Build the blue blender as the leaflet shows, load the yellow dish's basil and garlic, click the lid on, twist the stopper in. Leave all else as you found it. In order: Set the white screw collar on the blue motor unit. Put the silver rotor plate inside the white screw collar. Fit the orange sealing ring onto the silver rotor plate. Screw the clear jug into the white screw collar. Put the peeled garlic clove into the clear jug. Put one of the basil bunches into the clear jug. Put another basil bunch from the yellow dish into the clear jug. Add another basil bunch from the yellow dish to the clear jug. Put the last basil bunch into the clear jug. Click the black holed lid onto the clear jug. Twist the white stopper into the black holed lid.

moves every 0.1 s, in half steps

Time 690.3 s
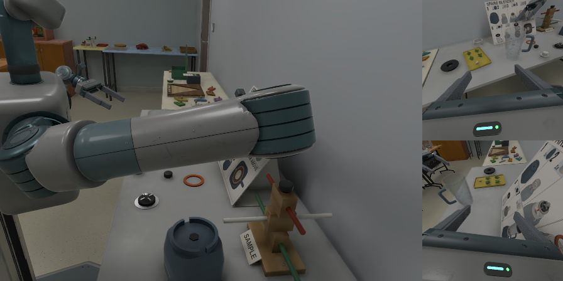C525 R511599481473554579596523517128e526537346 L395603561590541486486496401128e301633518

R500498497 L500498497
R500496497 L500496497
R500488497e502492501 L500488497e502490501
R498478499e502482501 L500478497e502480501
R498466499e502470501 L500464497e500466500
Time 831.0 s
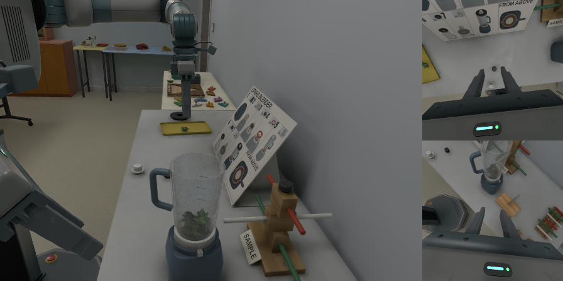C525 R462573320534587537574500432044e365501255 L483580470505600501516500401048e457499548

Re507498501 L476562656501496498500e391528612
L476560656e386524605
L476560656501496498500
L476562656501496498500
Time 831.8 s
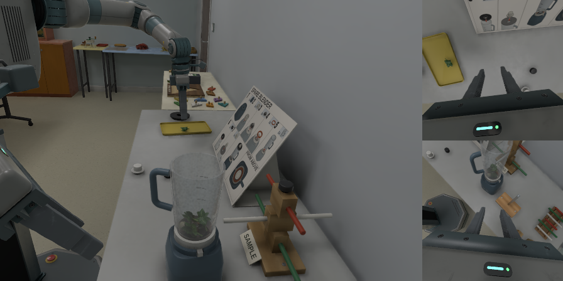C525 R462573320534587537574500432044e365501255 L476600520507600501520500402048e418507578

L477562654501496498500
L476562656500496497500
L476560656501496496500
L476560656
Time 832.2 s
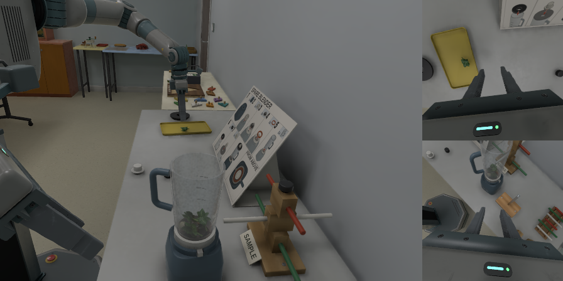C525 R462573320534587537574500432044e365501255 L473611545508600501522499402048e402508583

L479560653503498497500
L479562643503498497500
L481562624
L486554584501498498500
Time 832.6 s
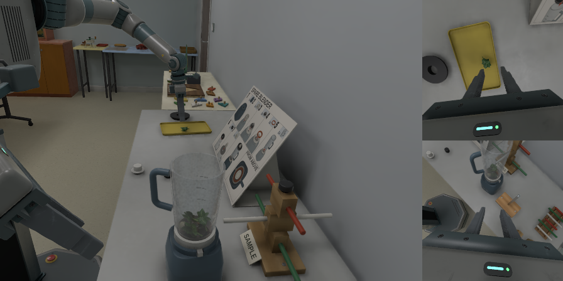C525 R462573320534587537574500432044e366501255 L470621567509600502523499403048e394508585

L492542545501498498500
L496526515
L497514503
hold
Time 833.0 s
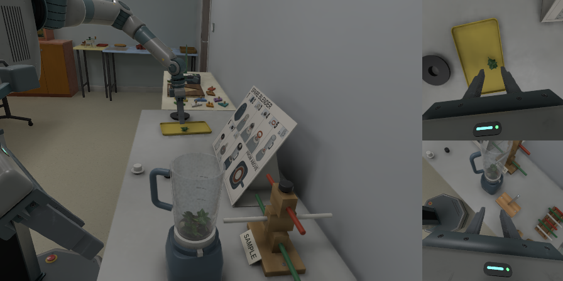C525 R462573320534587537574500432044e366501255 L469625571510600502523500403048e395508585

hold
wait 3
L500498497
L499498494
hold
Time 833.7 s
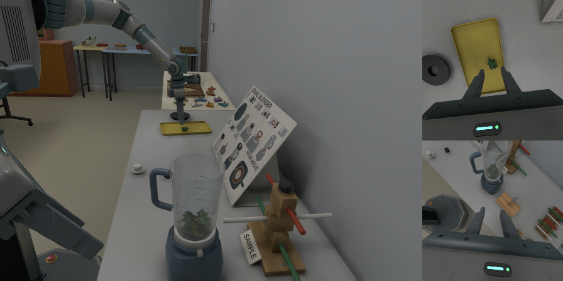C525 R462573320534587537574500432044e366501255 L469626571510600502523500403048e395509585

hold
hold
hold
L506508505500492500500
L516518508500486500500
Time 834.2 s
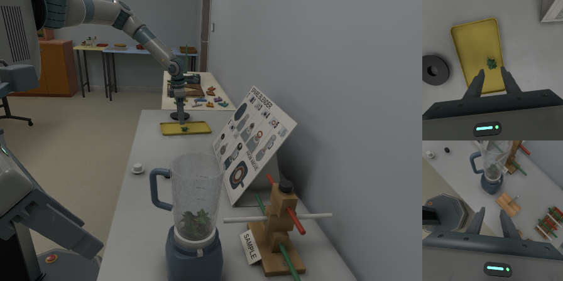C525 R462573320534587537574500432044e366501255 L469626571510600502524500403048e396509585

L524532512501478498500
L525540513501476498500e547512490
L518544510e547512487
L511542506
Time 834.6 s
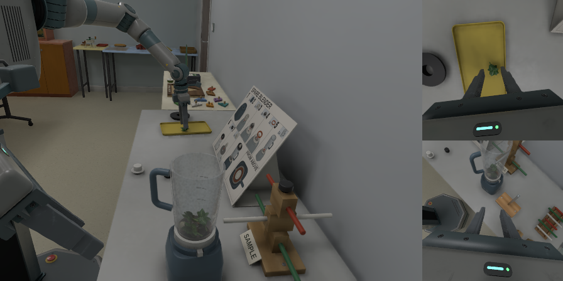C525 R462573320534587537574500432044e366501255 L473632572510599504535500406048e402511583

L503534503
L499526502
hold
L497506500
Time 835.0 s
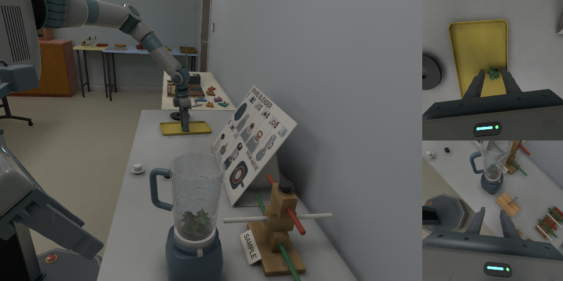C525 R462573320534587537574500432044e366501255 L474637573510599504536500407048e406512582

hold
L497498500500498500497
L498498499500498500496
hold
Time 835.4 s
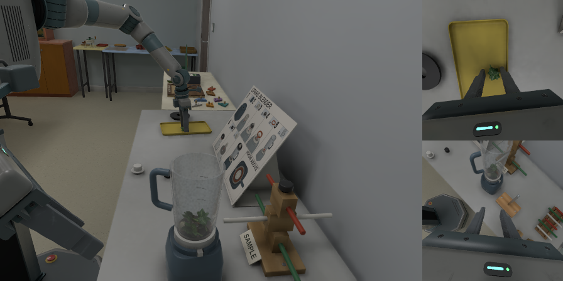C525 R462573320534587537574500432044e366501255 L474638573510599504537500407044e406512582

L500498500500500500497
hold
L497498500500500500497
L498498499
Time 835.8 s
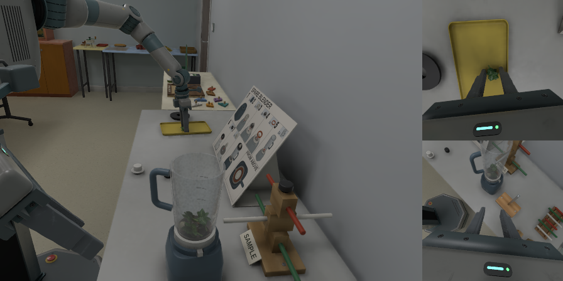C525 R462573320534587537574500432044e366501255 L474638573509599504537500407038e406512582

L498498499500500500497
hold
L498498499500500500497
hold
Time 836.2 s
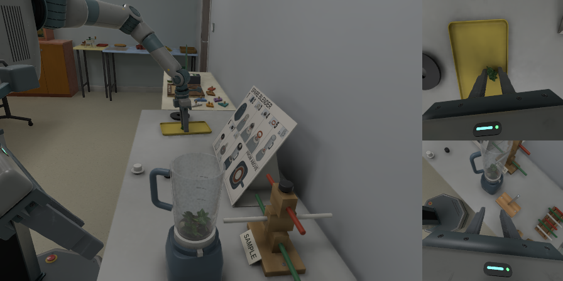C525 R462573320534587537574500432044e366501255 L474638573509599504537500407032e407512582

L497498500500500500497
hold
hold
L497498500500500500497
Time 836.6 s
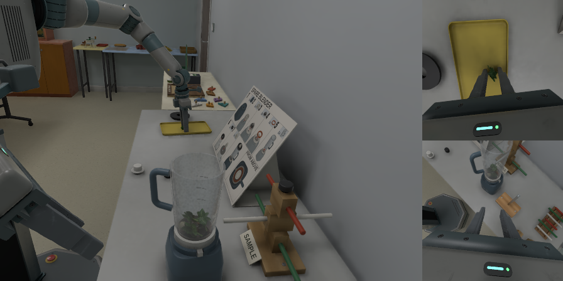C525 R462573320534587537574500432044e366501255 L474638573509599504537500407030e406512582

hold
L498500499
hold
L500500500500500497497
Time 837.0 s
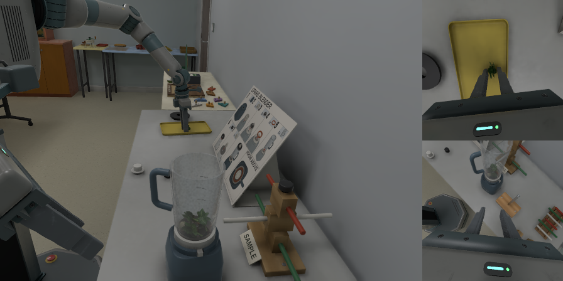C525 R462573320534587537574500432044e366501255 L474638573509600504537500407027e406512582

hold
L497498500500500500497
L498498499500500500500
L498498499500500500497
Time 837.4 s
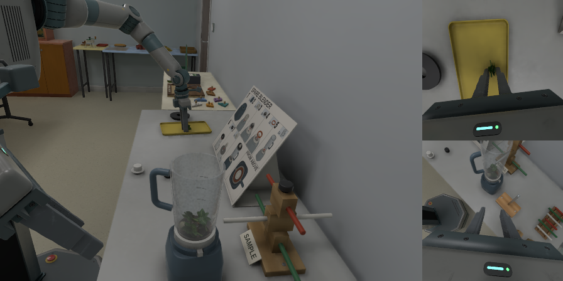C525 R462573320534587537574500432044e366501255 L474638573510599504537500407021e406512582

hold
hold
L497498500
hold
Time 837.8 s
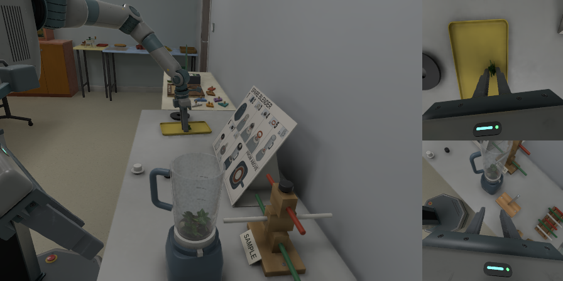C525 R462573320534587537574500432044e366501255 L474638573510599504537500407020e406512582

hold
L497486500
L500474497
L501456483
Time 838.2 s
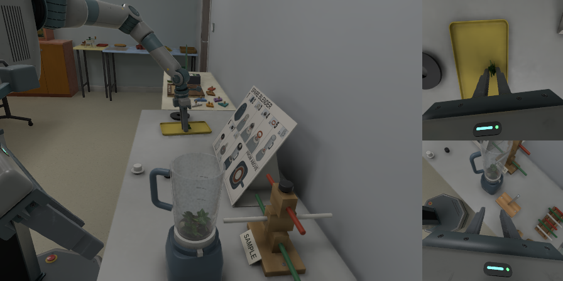C525 R462573320534587537574500432044e366501255 L474637573510599504537500407020e405512582

L503444461
L507436425499500502500
L509430394
L514426369
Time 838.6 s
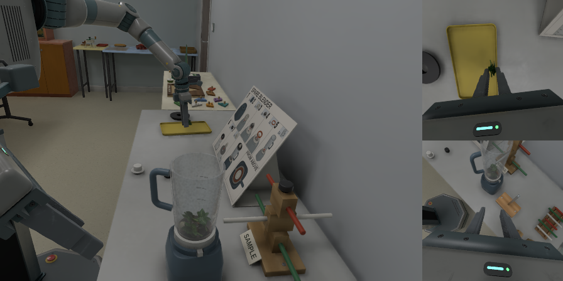C525 R462573320534587537574500432044e366501255 L475627563510599503537500407020e403510583

L514426359500500503500
L516424353
L515424352e565496478
L513424351497500503500e574492473
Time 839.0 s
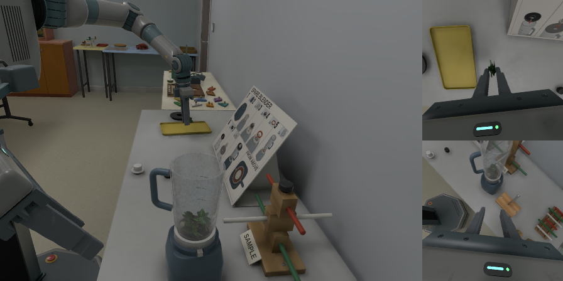C525 R462573320534587537574500432044e366501255 L477617543509600504537500407020e409510581

L515424352e586488464
L515426352
L515426352497500503500
L512426352
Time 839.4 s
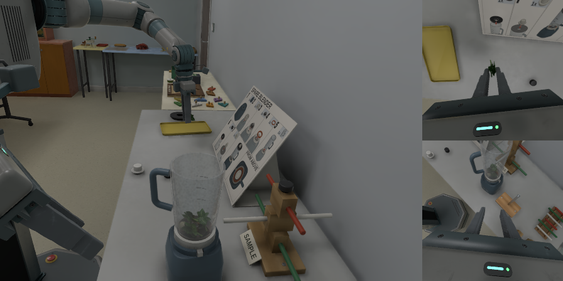C525 R462573320534587537574500432044e366501255 L480603516508600503537500407020e423508575

L512424352
L513424351e613476425
L515426352500500503500e616472414
Re504500501 L515426352499500504500e614466405
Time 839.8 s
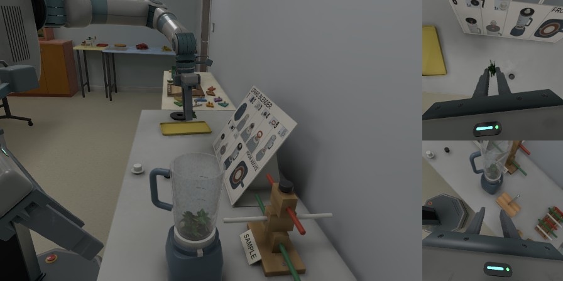C525 R462573320534587537574500432044e365501255 L483591492507600503537500407020e440505564

L515426352e608466399
L513426351e603464390
L512424352e595462387
L512424352499500502500e589460379
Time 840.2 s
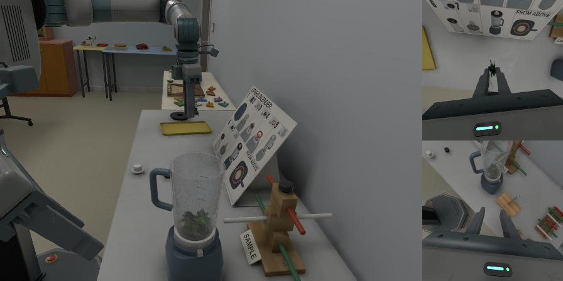C525 R462574320534587537574500432044e365501255 L486580468505600502537500407020e457499547

L514424354497500503500e581460372
L514428354e572458370
L514430354
L514434356
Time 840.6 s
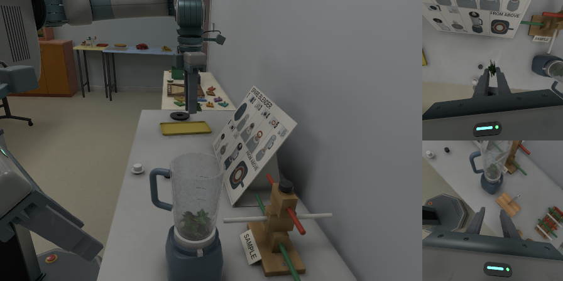C525 R462574320534587537574500432044e365501255 L488568444503600502537500407020e470492526

L513440358499500502500
L514446356
L514452354497500503500
L516458345
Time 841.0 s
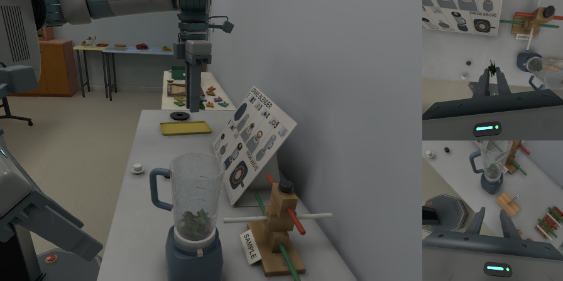C525 R462574320534587537574500432044e365501255 L491559421502600502537501407020e477487504

L516464338e518482339
L517476333497502500500e510488333
L516484332
L516492335497500500500
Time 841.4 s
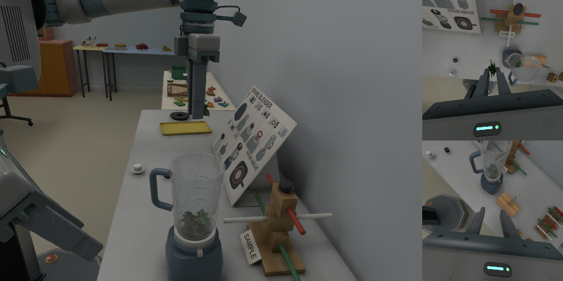C525 R462573319534587537574500432044e365501255 L494555394501600501537501407020e479484477

L515502342497500500500
L513520366
L510540392
L507566431498500499500
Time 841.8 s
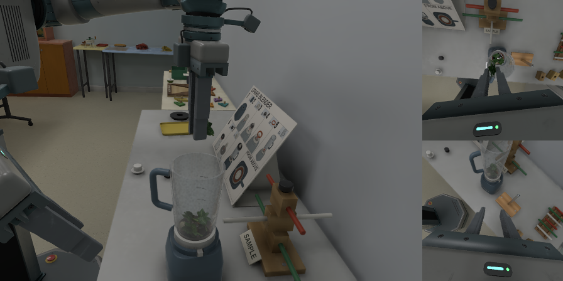C525 R462574319534587537574500432044e365500255 L496557370499600501537501407020e476487453

L505586463
L503602487
L501612498
L499616502
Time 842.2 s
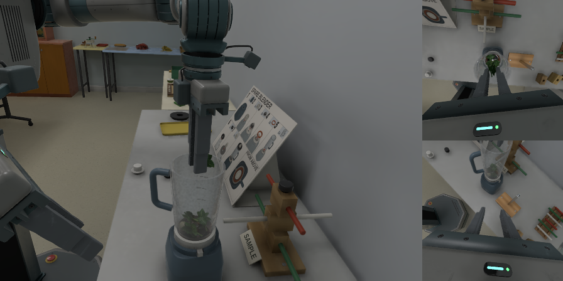C525 R462573320534587537574500432044e365500255 L497572365500600501537501407020e476497447

L499612502
L497594500
L499570502
L497540503
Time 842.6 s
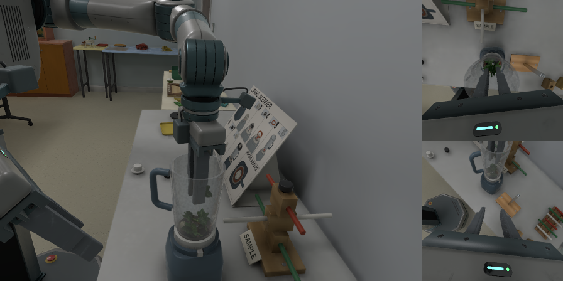C525 R462574319534587537574500432044e365500255 L497589365500600501537501407020e475507446

hold
hold
L497500503
hold
hold
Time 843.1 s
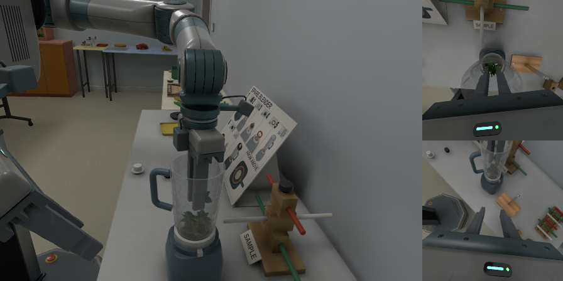C525 R462574320534587537574500432044e365500255 L497591365500600500537500407020e475508446

hold
hold
L498498506
hold
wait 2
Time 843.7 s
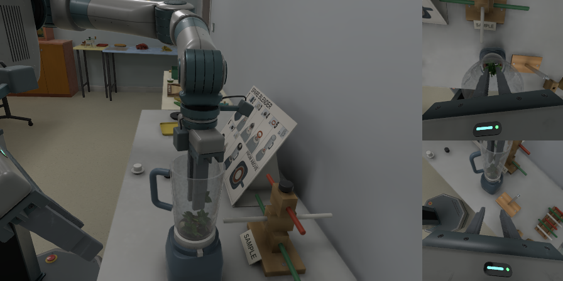C525 R462574320534587537574500432044e365500255 L497591365500600500537500407020e475508446

L497496503
hold
hold
L497498503500500500514
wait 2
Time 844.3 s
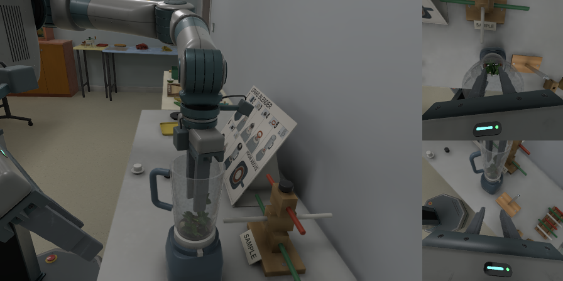C525 R462573320534587537574500432044e365500255 L497591365500600500537500407034e475508447

hold
hold
hold
hold
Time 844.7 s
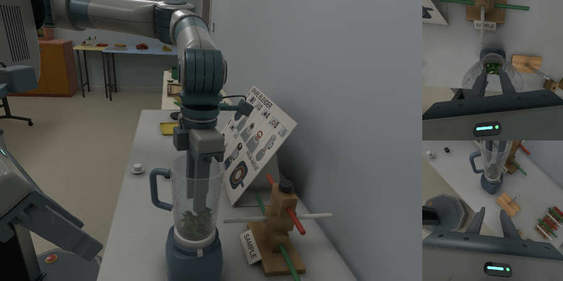C525 R462574320534587537574500432044e365500255 L497591365500600501537501407034e475508447

hold
hold
hold
hold
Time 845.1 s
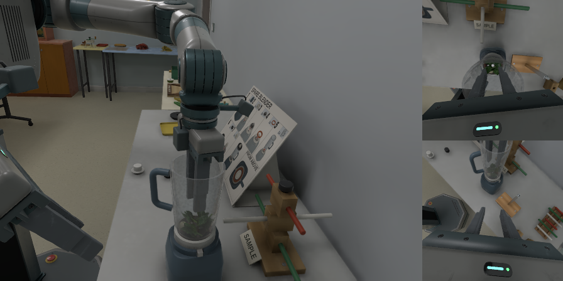C525 R462574320534587537574500432044e365500255 L497591365500600501537501407034e475508447

hold
hold
L499494502
L497474503
